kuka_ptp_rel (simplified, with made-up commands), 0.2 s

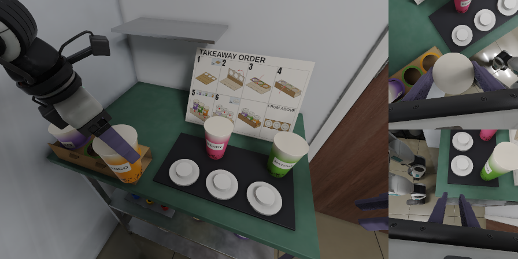R joints 10 70 3 121 -78 90 -45, 367 -284 142, 10 49 -87, 98 -20 0, 30. L joints 98 72 -76 133 -81 90 30, 371 243 210, 24 -15 -96, -53 -85 0, 91. Torso joints 335. Base. Head 14 44. Camera 151 20 509, 70 17 -69, 23 -97 0

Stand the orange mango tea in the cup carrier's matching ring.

R: PTP_REL {A1 0.02, A2 -0.02, A3 -0.05, A4 -0.08, A5 -0.01, A6 0.01, A7 -0.06}
L: PTP_REL {A1 -0.96, A2 7.69, A3 1.47, A4 -0.64, A5 3.28, A6 0.39, A7 -14.41}
L: GRIP(88.2)
